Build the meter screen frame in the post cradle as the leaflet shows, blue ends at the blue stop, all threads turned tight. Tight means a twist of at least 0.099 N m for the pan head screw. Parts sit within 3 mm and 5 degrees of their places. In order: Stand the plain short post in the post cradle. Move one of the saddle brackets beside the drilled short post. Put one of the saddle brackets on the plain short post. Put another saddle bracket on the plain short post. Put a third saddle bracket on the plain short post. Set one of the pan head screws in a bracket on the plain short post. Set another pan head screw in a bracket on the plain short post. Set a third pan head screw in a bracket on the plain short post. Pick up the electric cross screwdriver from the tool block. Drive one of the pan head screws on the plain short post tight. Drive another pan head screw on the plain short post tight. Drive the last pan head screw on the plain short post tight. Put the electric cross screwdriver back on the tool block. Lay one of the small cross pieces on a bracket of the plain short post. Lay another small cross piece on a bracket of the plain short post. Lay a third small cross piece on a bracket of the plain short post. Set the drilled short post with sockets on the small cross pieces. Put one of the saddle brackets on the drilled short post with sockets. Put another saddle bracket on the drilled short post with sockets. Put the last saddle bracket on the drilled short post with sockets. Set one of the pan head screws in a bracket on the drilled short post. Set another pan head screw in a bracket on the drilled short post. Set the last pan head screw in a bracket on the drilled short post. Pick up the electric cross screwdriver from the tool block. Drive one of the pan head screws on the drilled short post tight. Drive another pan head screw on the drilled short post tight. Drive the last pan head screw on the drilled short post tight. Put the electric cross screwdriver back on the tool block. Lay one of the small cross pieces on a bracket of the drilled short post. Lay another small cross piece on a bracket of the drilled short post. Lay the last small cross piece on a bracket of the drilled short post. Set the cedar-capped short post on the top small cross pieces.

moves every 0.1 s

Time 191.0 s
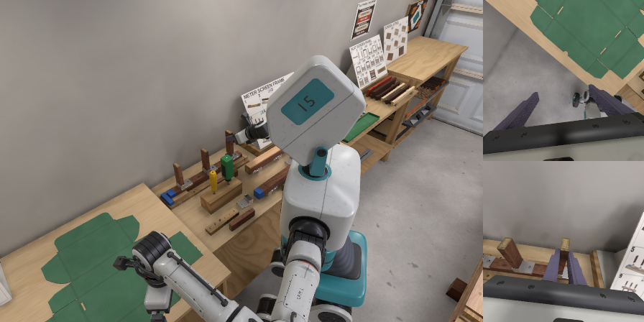C539 R483710546444557560573500569018e578660554 L453697337500600500498500600128e514646296

R499505501502500502500
R499509501502500503500
R499511500502499502500e498509501
R500513500
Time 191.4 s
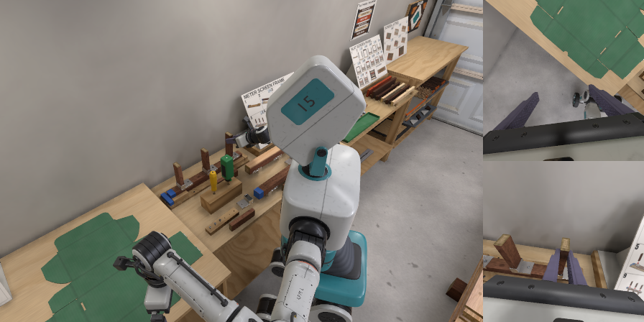C539 R483714546442553561572500569018e577662555 L453697337500600500498500600128e514646296

R500514500
R500513500
R500510500
hold
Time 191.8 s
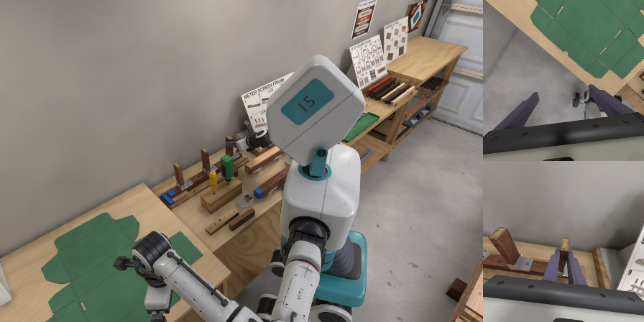C539 R483719546442553561572500569018e576664555 L453697337500600500498500600128e514646296

hold
R500502501
hold
hold
R500502501500501500527
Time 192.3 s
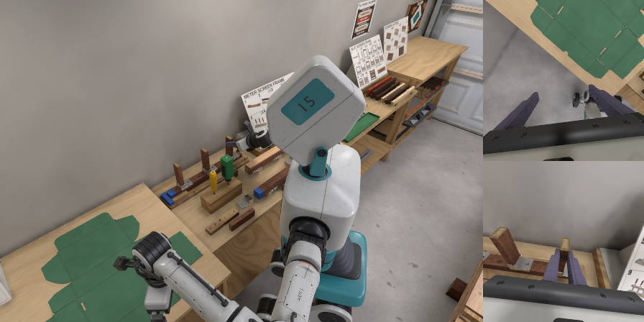C539 R483719546441553561572500569018e576664555 L453697337500600500498500600128e514646296

hold
hold
hold
hold
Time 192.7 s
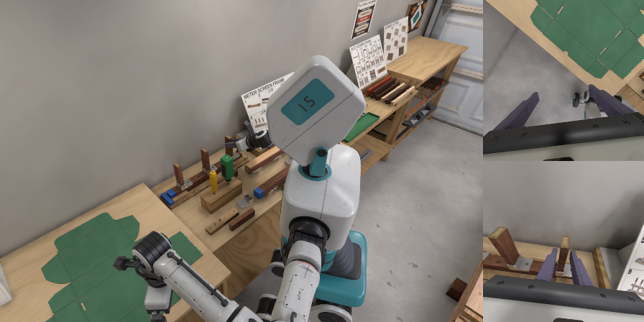C539 R483719547442554561573500569043e576664555 L453697337500600500498500600128e514646296

hold
hold
hold
R499493500
